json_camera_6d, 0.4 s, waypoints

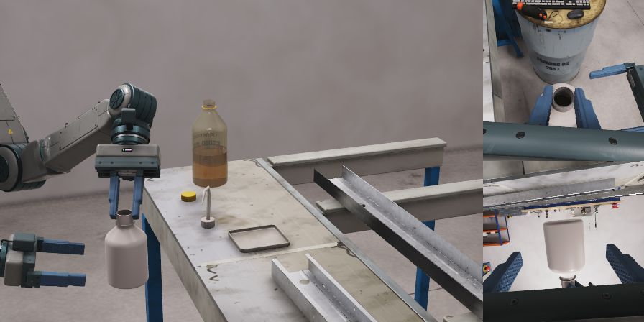R -287 180 1412, 97 10 24, -20 -33 92, 110. L -203 88 1401, -1 91 -42, -100 -1 1, 27. Camera 1771, 0 -94 -34
{"right": {"position": [-0.287, 0.180, 1.412], "rotation": [-0.169, 0.938, 0.303, -0.200, -0.334, 0.921], "gripper": 0.110}, "left": {"position": [-0.203, 0.088, 1.401], "rotation": [-0.007, -0.419, -0.908, -1.000, -0.008, 0.011], "gripper": 0.027}}

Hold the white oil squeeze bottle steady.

{"right": {"position": [-0.229, 0.175, 1.423], "rotation": [-0.178, 0.935, 0.307, -0.197, -0.340, 0.920], "gripper": 0.110}, "left": {"position": [-0.203, 0.087, 1.401], "rotation": [-0.007, -0.420, -0.908, -1.000, -0.008, 0.011], "gripper": 0.000}}
